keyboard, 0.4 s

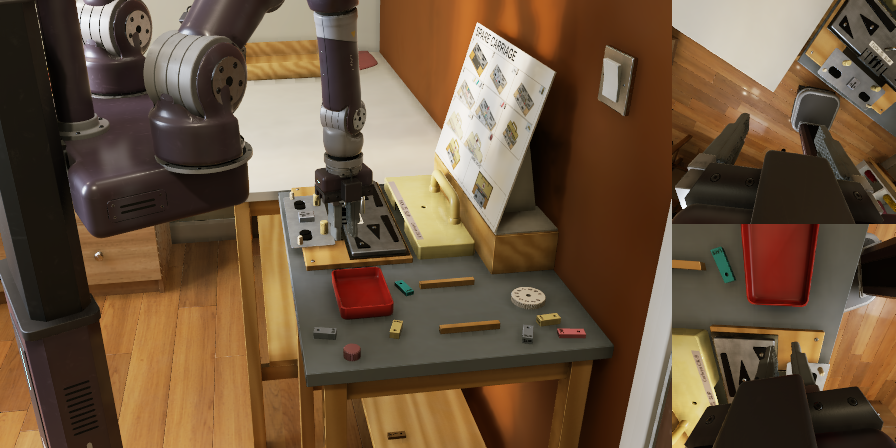R 7 613 1204, 0 100 1, -93 0 -37, 22. L -232 408 1528, 0 100 0, 52 0 -85, 94. Base. Camera 688, -1 45 90, 100 1 0

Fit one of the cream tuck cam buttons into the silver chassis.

R> d38 f1 s99 q24
